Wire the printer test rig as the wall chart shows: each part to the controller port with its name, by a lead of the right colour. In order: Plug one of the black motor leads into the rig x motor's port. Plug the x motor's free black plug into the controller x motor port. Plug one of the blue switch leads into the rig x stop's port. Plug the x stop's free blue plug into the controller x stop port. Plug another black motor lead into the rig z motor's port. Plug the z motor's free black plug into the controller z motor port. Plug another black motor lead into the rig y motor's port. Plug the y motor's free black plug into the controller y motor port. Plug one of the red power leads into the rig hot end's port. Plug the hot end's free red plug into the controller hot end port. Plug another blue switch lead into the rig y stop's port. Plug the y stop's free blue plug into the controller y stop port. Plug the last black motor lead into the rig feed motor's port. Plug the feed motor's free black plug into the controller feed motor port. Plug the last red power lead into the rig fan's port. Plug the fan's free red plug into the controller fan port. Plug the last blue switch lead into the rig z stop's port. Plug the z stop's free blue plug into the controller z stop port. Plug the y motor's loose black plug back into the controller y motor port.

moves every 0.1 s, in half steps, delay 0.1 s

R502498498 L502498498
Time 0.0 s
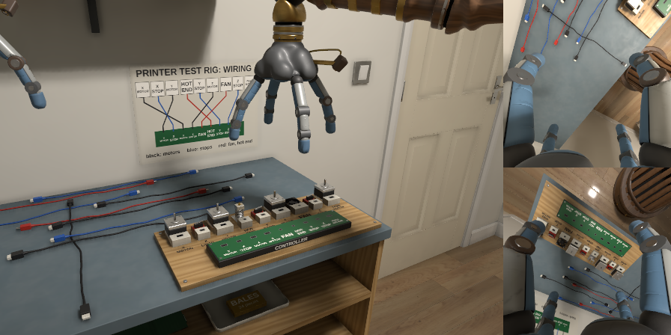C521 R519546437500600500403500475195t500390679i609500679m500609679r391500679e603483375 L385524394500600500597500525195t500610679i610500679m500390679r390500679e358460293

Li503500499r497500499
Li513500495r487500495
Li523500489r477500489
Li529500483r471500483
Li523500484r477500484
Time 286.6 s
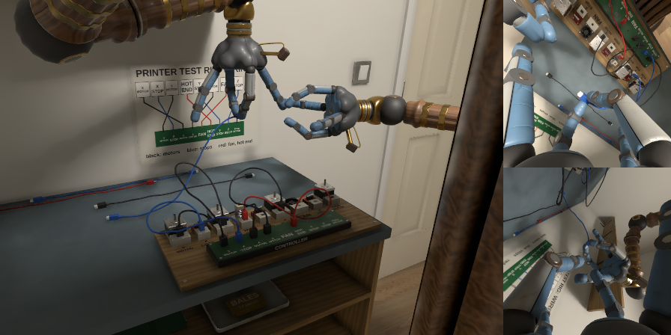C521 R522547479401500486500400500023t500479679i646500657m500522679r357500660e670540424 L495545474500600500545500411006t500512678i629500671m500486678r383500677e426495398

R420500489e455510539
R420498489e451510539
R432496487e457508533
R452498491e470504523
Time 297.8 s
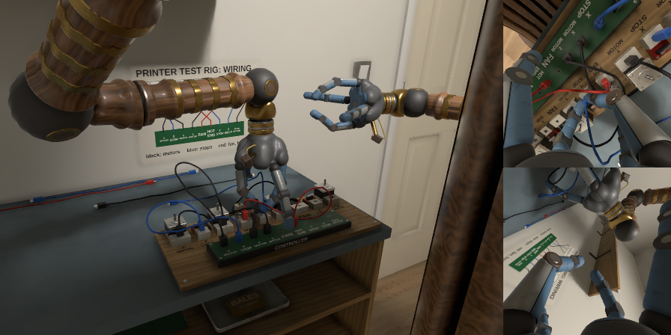C521 R546544488401500486500400500024t500478679i646500657m500522678r354500658e682534417 L509596445504600493411500455004t500511678i615500677m500487678r385500677e429521380

hold
hold
hold
Lt500500496i495500501m500507494r503500500
Lt500512500i493500502m500492501r505500501
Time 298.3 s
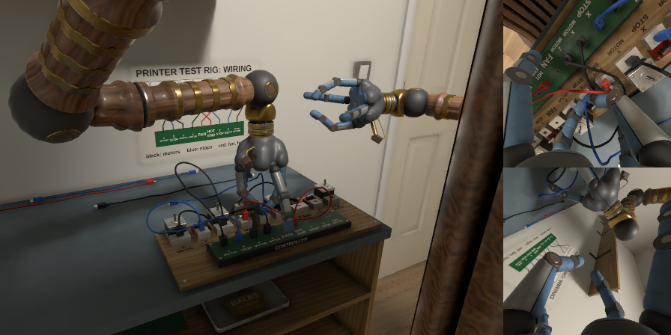C521 R546544488401500486500400500024t500478679i646500657m500522678r354500658e682534417 L509597444504600493411500455004t500511678i615500677m500487678r385500677e429522380

Lt500512499i493500502r506500501
L498504496t500512499i492500502m500491501r507500502
L498502496t500507501i493500501m500491500r507500501
Lt500501502i494500501m500491500r507500501
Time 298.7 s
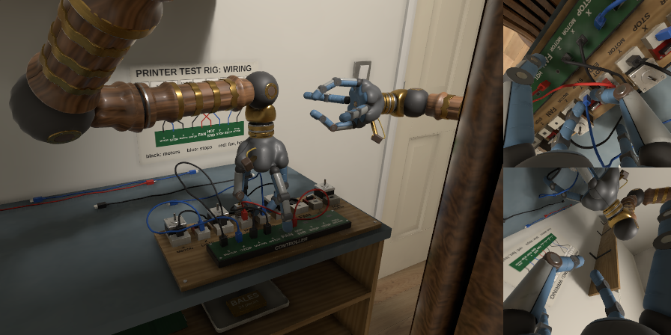C521 R546544489401500486500400500024t500478679i646500657m500522678r354500658e682534417 L509598445504600493411500455020t500522676i607500679m500482678r391500679e429522380

Lt500498502i494500500m500489502r507500501
Li494500500m499486505r507500501
Li494500500m499486506r507500500
Li494500500m499490505r507500500
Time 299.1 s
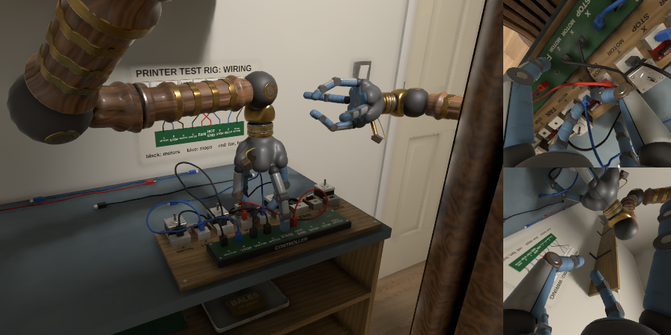C521 R546543488401500486500400500024t500478679i646500657m500522678r354500658e682534417 L509598444504600493411501455025t500521678i597500680m500477677r401500680e429522379

Lt500500501i493500500m498495504r506500500
Li494500499m498499503r507500500
Li494500499m498501502r507500499
Li495500499m498503500r506500499
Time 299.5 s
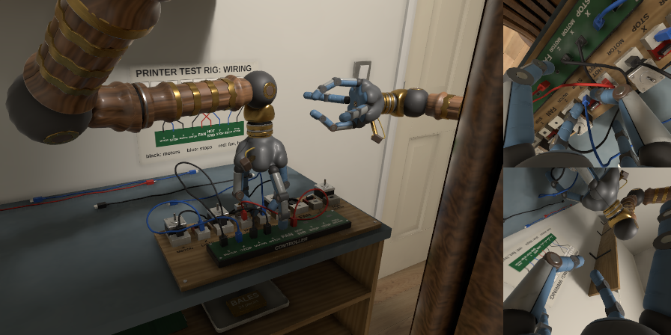C521 R546544488401500486500400500024t500478679i646500657m500522678r354500658e682534417 L509597444505600493411501455026t500521678i590500680m500476680r408500680e429522379

Lm499503499r505500499
Li498500500m500502498
Lm501498498
Lm502493499
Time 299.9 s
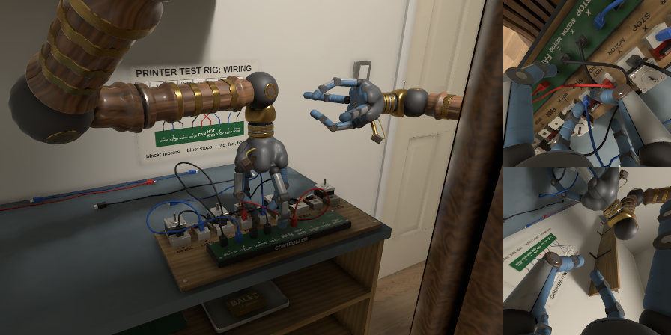C521 R547544489401500486500400500024t500478679i646500657m500522678r354500658e682534417 L509598445504600493411501455021t500521678i585500679m499480679r415500679e429522380

L500488498m503491500
L500472498m503490502
L500454496502500502500m501492503
L500440496506500502500m499501501
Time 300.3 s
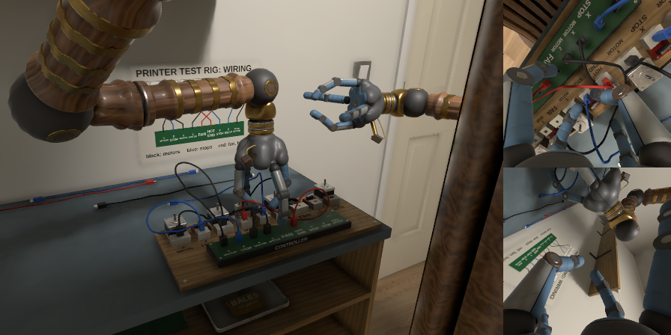C521 R546544488401500486500400500024t500478679i646500657m500522678r354500658e682534417 L509594445504600493411500455029t500521678i585500679m502472678r415500679e428520381

L500436496508500504500t500501500m498506500e486472514
L498438498510500506500
L498442498508500504500m499505500
L498444502
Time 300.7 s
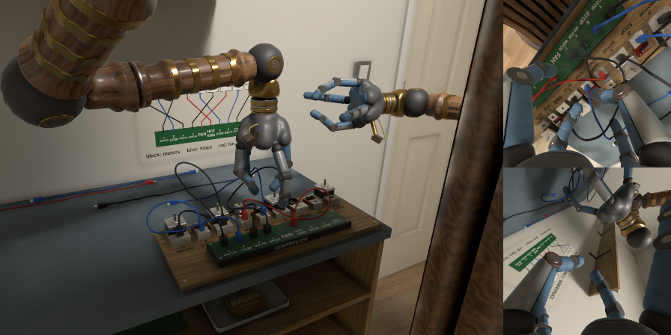C521 R546544488401500486500400500024t500478679i646500657m500522678r354500658e682534417 L509582445501600499411500455027t500522678i585500679m500475679r415500679e426516382

L488432512500496500500
L474410524498490500500
L451410539498480500500e484452518
L431424555500470500500e482454512
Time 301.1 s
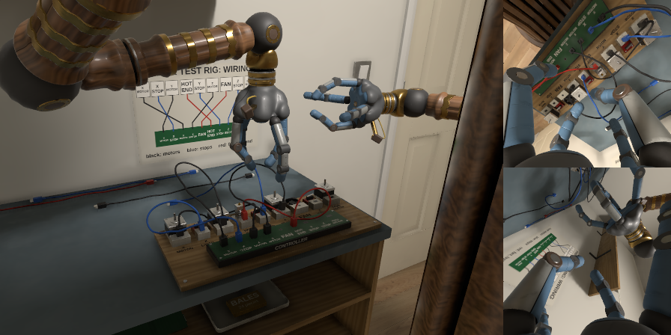C521 R546544488401500486500400500024t500478679i646500657m500522678r354500658e682534417 L505563449500600500413500450024t500522678i585500679m500478679r415500679e422507386

L433444551500470500500e478454508
L449464537500478500500e478446510
L472480519500488500500e484456508
L490492504
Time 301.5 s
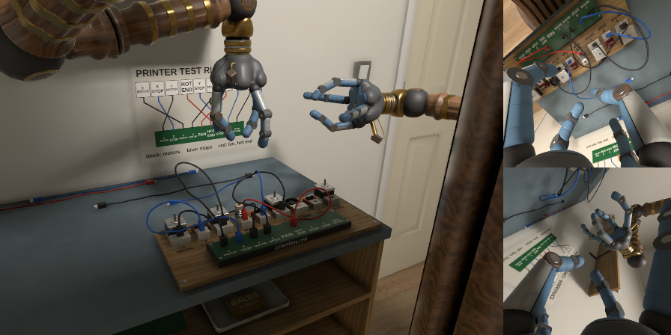C521 R546544488401500486500400500024t500478679i646500657m500522678r354500658e682534417 L493553459500600500424500435024t500522678i585500679m500478679r415500679e419499387

L498498498
hold
hold
hold
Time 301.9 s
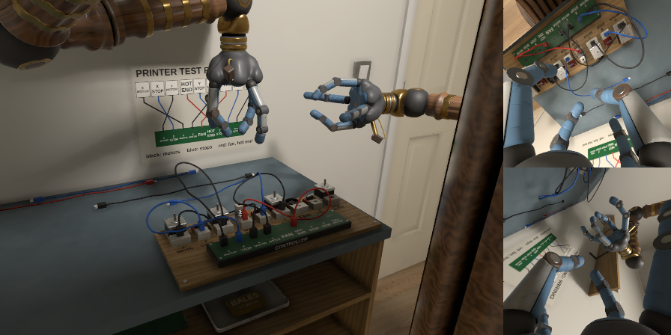C521 R547544488401500486500400500024t500478679i646500657m500522678r354500658e682534417 L492552459500600500425500434024t500522678i585500679m500478679r415500679e418496388

hold
hold
L498500496
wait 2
L478502498500512500500i512500500m500502500r488500500
L456506499500530500500t500496501i561500478m500505500r439500479
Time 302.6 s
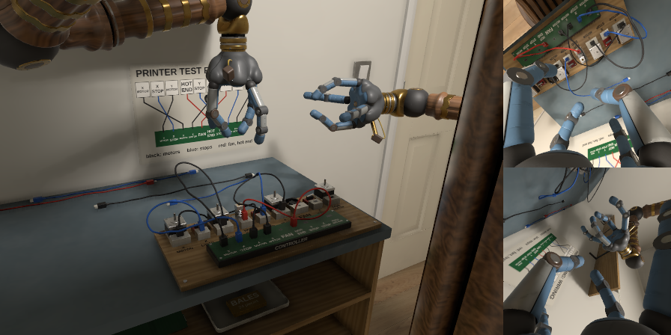C521 R546544488401500486500400500024t500478679i646500657m500522678r354500658e682534417 L491552459500600500424500435024t500522678i585500679m500478679r415500679e417496386

L434508501502550500500i559500478
L420510503502564500500t500496500
L416516502500570500500t500495497i511500493m500510495r489500492e467472463
L420524503500572500500t500499500i503500498m500501500r496500497e471474467
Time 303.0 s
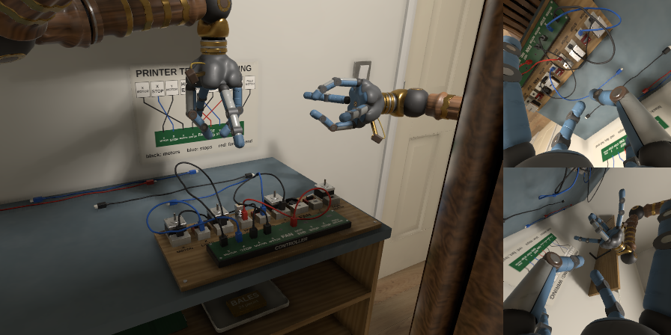C521 R546544488401500486500400500024t500478679i646500657m500522678r354500658e682534417 L476555460500600500404500471015t500518679i644500659m500483679r356500659e410491378

L430538501500574500500e479486472
L442554501502576500500m500496502r499500499e486498476
L454572503502578500500e494506484
L460588503502580500500e500512492
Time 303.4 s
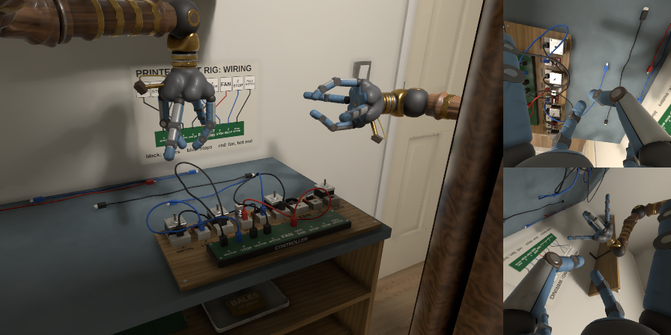C521 R546543488401500486500400500024t500478679i646500657m500522678r354500658e682534417 L463563461501600500402501521014t500517679i646500658m500484679r354500657e406490373

L462590519502578500500
L459584537502576502500
L467564543502562502500
L477542538502542500500
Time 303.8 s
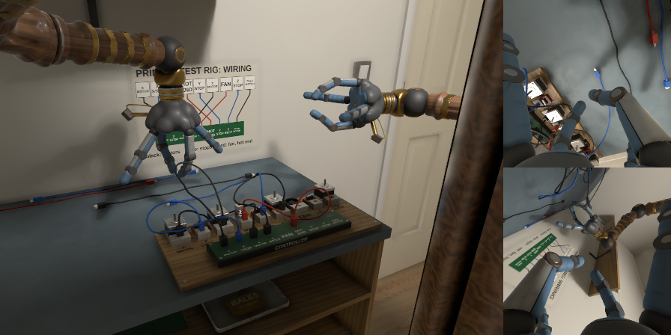C521 R546544488401500486500400500024t500478679i646500657m500522678r354500658e682534417 L452585467500600499436501577014t500517679i646500658m500483679r354500657e409493377

L488520522502524500500
L498504506
hold
hold
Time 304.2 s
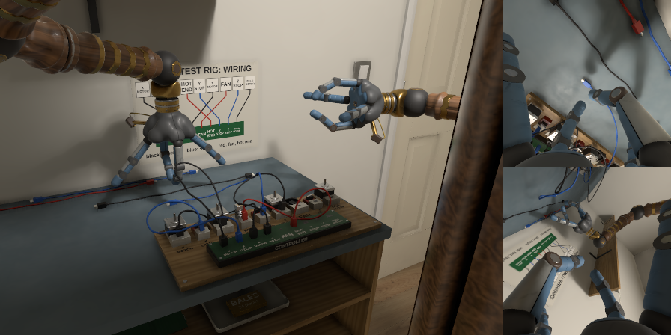C521 R546544488401500486500400500024t500478679i646500657m500522678r354500658e682534417 L450589472501600499449501586014t500517679i646500658m500483679r354500657e410493379

hold
hold
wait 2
L502498498
hold
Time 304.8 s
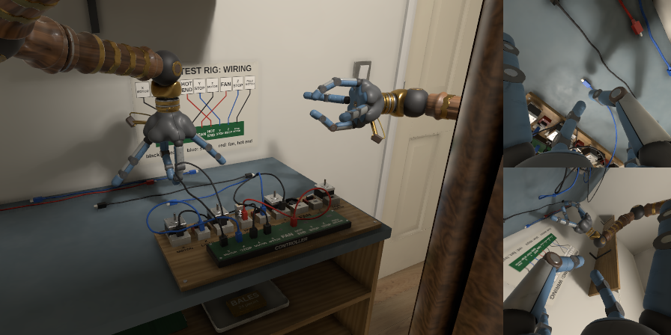C521 R546544488401500486500400500024t500478679i646500657m500522678r354500658e682534417 L450589472500600499449501586014t500517679i646500658m500483679r354500657e410493379

hold
L498518498500496500500t500501500m500499500
L498534498500494500500t500504500m500495500
L500540498502492500500e512520506
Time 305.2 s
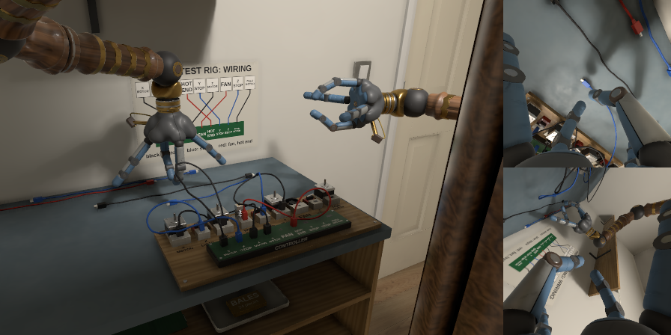C521 R546544488401500486500400500024t500478679i646500657m500522678r354500658e682534417 L451592472500600499447501585015t500518679i646500658m500483679r354500657e412496379

L500540500502492500500t500503500
L500540498
L500536496
L500528498
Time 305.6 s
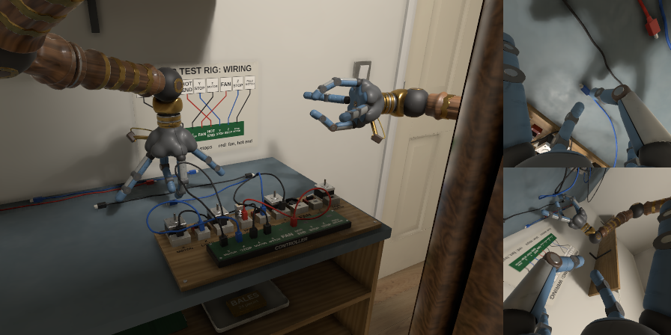C521 R546544488401500486500400500024t500478679i646500657m500522678r354500658e682534417 L451601472501600499444501583023t500521679i646500658m500478679r354500657e414500379

L500520498
L500512496
L498508496
hold
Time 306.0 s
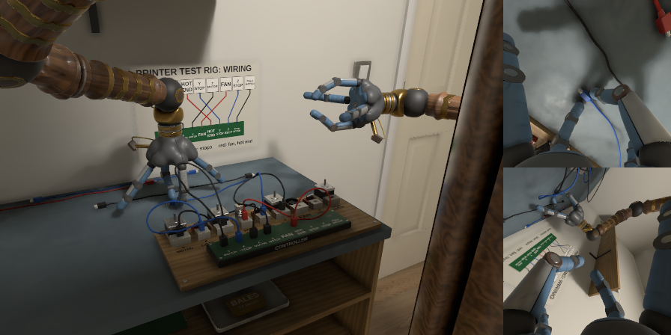C521 R546544488401500486500400500024t500478679i646500657m500522678r354500658e682534417 L451605472501600500444501583023t500521679i646500658m500478679r354500657e415502379

Lt500501500
L500500498
hold
Lt500498500m500503500
L500502498t500496500m500505500
hold
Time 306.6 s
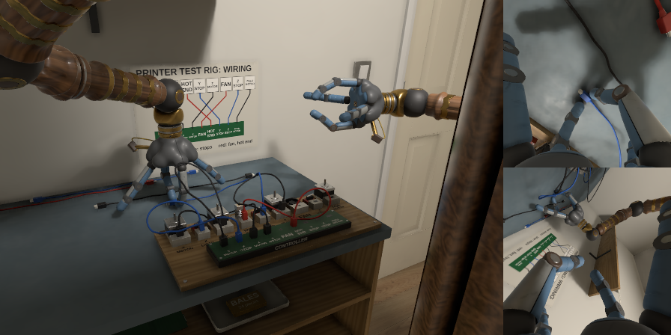C521 R546544488401500486500400500024t500478679i646500657m500522678r354500658e682534417 L451605472500600500444500583021t500520679i646500658m500479679r354500657e415502379

Lt500496500m500505500
Lt500496500m500505500
Lt500496500m500505500
Lt500496500m500505500
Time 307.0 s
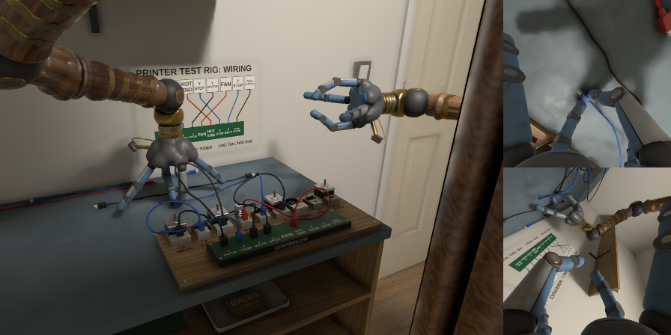C521 R546544488401500486500400500024t500478679i646500657m500522678r354500658e682534417 L451605472500600500444500583010t500515679i646500658m500485679r354500657e415502379

Lt500498499m500503498r501500501
Lt500495496i497500502m500508494r505500504
Lt500491494i493500506m500514491r508500506
Li492500506r508500506
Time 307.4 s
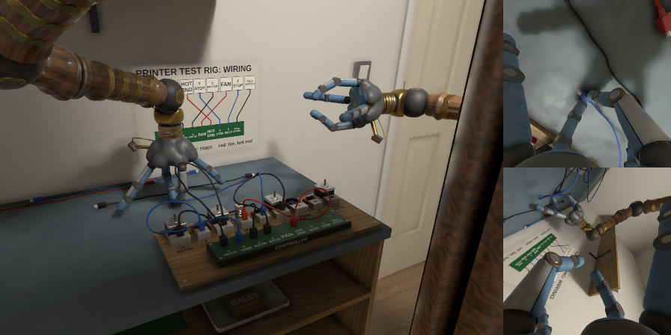C521 R546544488401500486500400500024t500478679i646500657m500522678r354500658e682534417 L451605473500600500444500583008t500514678i644500660m500487678r357500660e415502380

Li492500506r508500506
Li492500506r508500506
Li492500505m500512493r508500505
Li492500505r508500505
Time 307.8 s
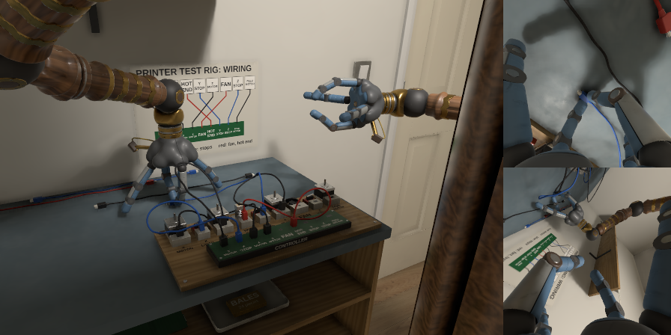C521 R546544488401500486500400500024t500478679i646500657m500522678r354500658e682534417 L451606472500600500444500583007t500514678i633500668m500487678r368500668e415502379

L500498496i492500505r508500505
L500490496i492500505r508500504
L500474496500498500500i491500505r508500504
L502444490500490500500i492500504r507500504
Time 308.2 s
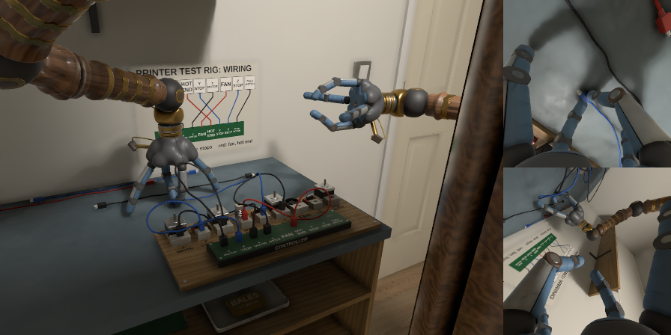C521 R546544489401500486500400500024t500478679i646500657m500522678r354500658e682534417 L451604472500600500444500583007t500514678i624500673m500487678r377500673e415502379

L510416478500478500500
L519400458500460500500i495500502r504500503e470466475
L525394444498444500500e471468471
L525390448498436500500e476474474
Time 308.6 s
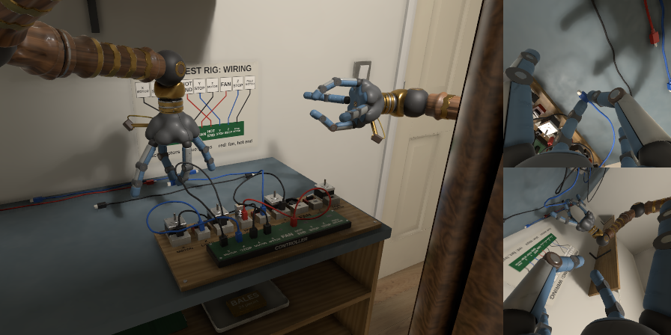C521 R546544488401500486500400500024t500478679i646500657m500522678r354500658e682534417 L455582464500600501422499563007t500514678i616500677m500487678r383500676e407494372

L521388462498432500500e482476484
L514402476498424498500e490482494
L510426484498418498500e498494500
L504458492498416498500e506510504
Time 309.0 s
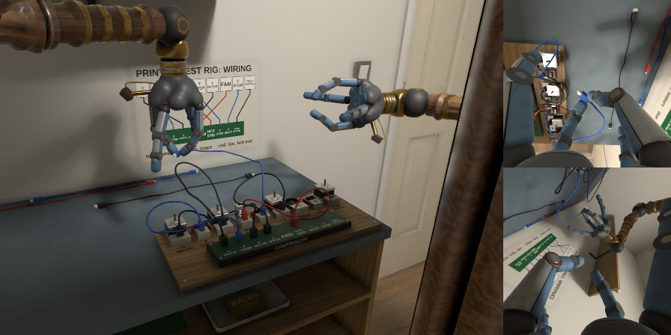C521 R546543488401500486500400500024t500478679i646500657m500522678r354500658e682534417 L458561459500600501400500510007t500514678i616500677m500487678r383500677e404491369

L500486496498416498500e510522504
L500498496498416498500e512528502
L502498498498416500500
R500498496 L506488498498416500500
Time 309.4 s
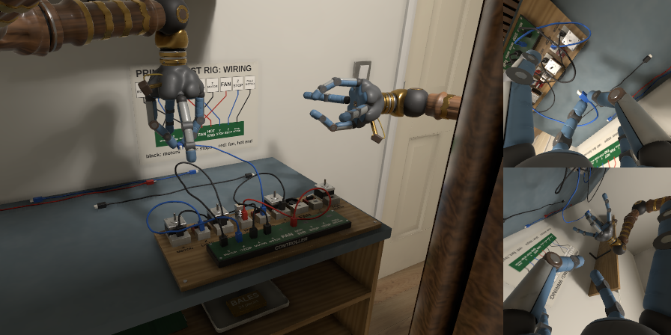C521 R546543488401500486500400500024t500478679i646500657m500522678r354500658e682534417 L458560459500600500415500447007t500514678i616500677m500487678r383500677e406496368

L516478500500416500500
L530470509500416500500e520516526
L542468515500418500500e525512538
L548468517500418500500e531514545
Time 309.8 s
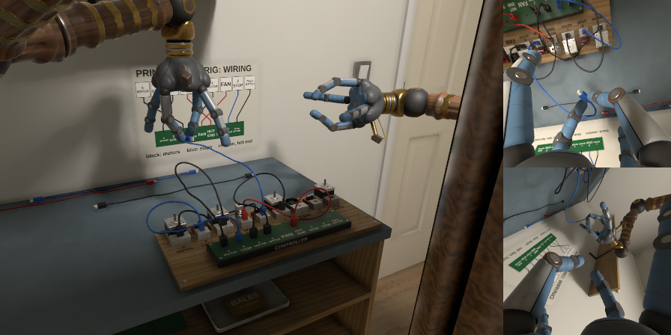C521 R546543488401500486500400500024t500478679i646500657m500522678r354500658e682534417 L463555460501600500458500409007t500514678i616500677m500487678r383500677e409500371

R496500496 L552470519500416500500e535516547
R476502486 L552470519500418500500e539516549
R453504471 L552472519500422500500e539512549
R425508457 L542476515500438500500e523490540
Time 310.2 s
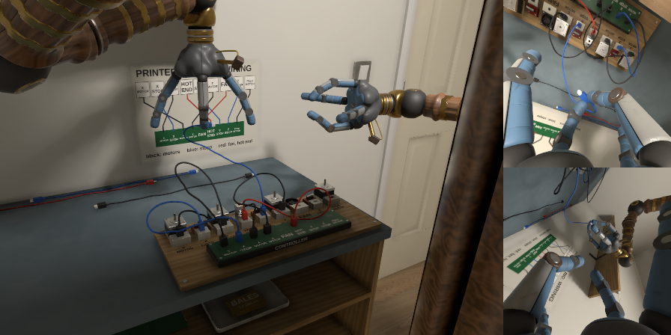C521 R541544486401500486500400500024t500478679i646500657m500522678r354500658e680535417 L476547466500600500527500404007t500514678i616500677m500487678r383500677e418504383

R407510448 L530482511500458500500e507472530
R399510446 L514490504500480500500e500478516
R397510452
R393504462e447520541
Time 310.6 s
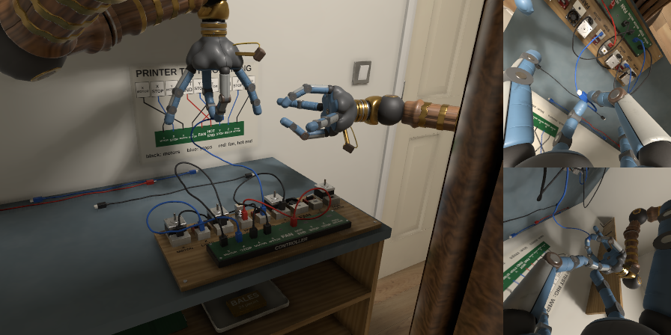C521 R523547476401500486500400500024t500479679i646500657m500522678r354500658e675539420 L480545467500600499546500411007t500514678i616500677m500487678r383500677e419500387

R394502474e443512551
R412500482e447510545 L500498498
R428498487e453508537 L500498498502500500500
R430498489e451506539
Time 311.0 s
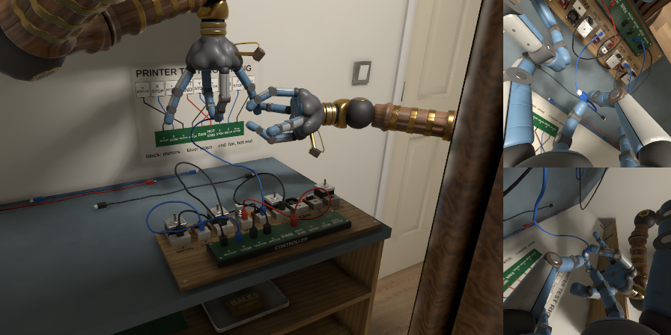C521 R499547471401500486500400500024t500479679i646500657m500522678r354500658e661543430 L480545468500600500545500411007t500514678i616500677m500487678r383500677e419500387

R426498487e445506539
R438498491e453506531
R460498493e468502521
R480498496
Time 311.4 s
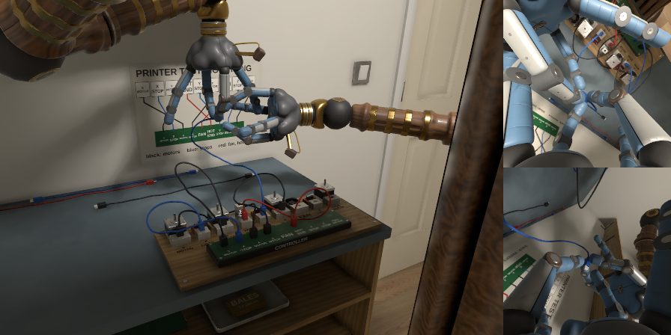C521 R487547469401500486500400500024t500479679i646500657m500522678r354500658e653544436 L480545467500600500545500411007t500514678i616500677m500487678r383500677e419500387

R492498496
hold
hold
Lt500491495m499511494r501500500
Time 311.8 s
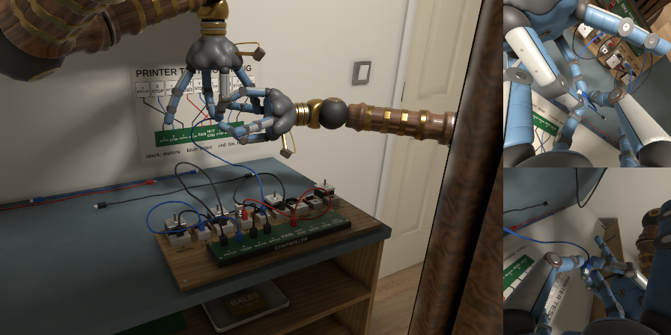C521 R485547469401500486500400500024t500479679i646500657m500522678r354500658e651544437 L480545467500600500545500411007t500514678i616500677m500487678r383500677e419500387

hold
hold
hold
hold
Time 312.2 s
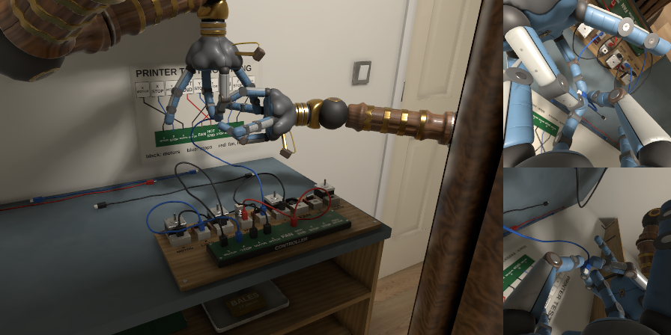C521 R485547469401500486500400500024t500479679i646500657m500522678r354500658e651544437 L480545467500600500545500411007t500514678i616500677m500487678r385500677e419500387

R502498498
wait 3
R502500498t500505500m500496500
R504502498
Rt500505500m500496500
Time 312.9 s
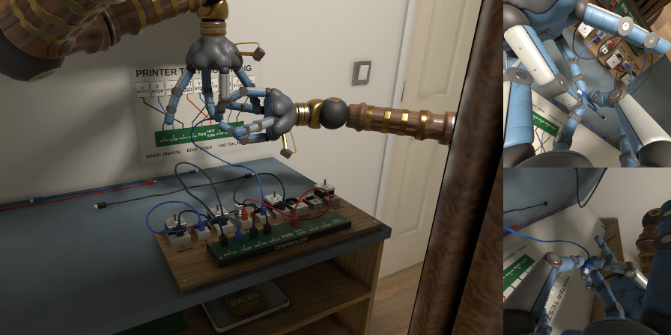C521 R485547469401500486500400500020t500481679i646500657m500520679r354500658e651544437 L480545467500600500545500411007t500514678i616500677m500487678r385500677e419500387

Rt500505500m500495500
Rt500505500
Rt500505500m500495500
Rt500502500m500495500
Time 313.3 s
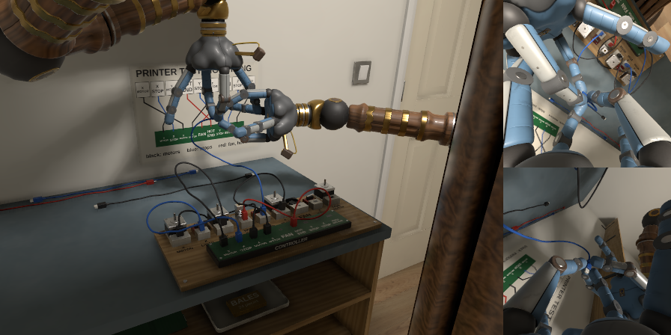C521 R486548469401500486500400500009t500487679i646500657m500516679r354500658e651544437 L480545467500600500545500411007t500514678i616500677m500487678r385500677e419500387

Rt500505497i499500501m500493496
Rt500515490i494500505m500480486r503500503 Lm501512493
Rt500523484i492500506m500469477r507500506
Rt500524483i492500506m500467475r509500508
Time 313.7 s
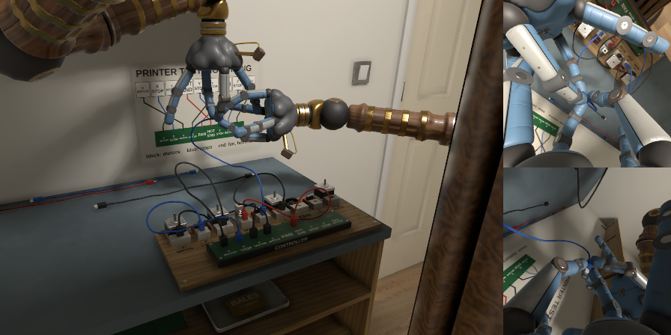C521 R486548469401500486500400500006t500488679i645500659m500514679r355500658e651544437 L480545467500600500545500411007t500514678i616500677m500487678r385500677e419500387

Ri492500506r508500506
Ri492500506r509500506 L500500496500500498500t500493496m500509495
R502498498i492500505r506500505 L498500496504500488500t500498499m500503499e484500480
Ri492500505r502500501 L496502496512500476500t500501500m500499500
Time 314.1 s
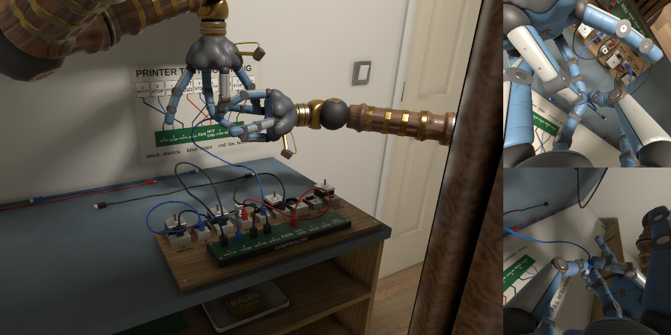C521 R486548469401500486500400500004t500489678i633500668m500514678r371500671e651544437 L480545467502600501545500411007t500514678i616500677m500487678r385500677e418500385

Ri492500505r499500499 L492504492521500458500t500501500m500499500
Ri492500505r501500501 L490506490529500441500t500502500m500498500e488600378
Rt500522485i491500505r505500503 L488506490533500433500t500502500m500498500e508614366
Ri492500504r504500502 L490506492533500433500t500503500m500497500
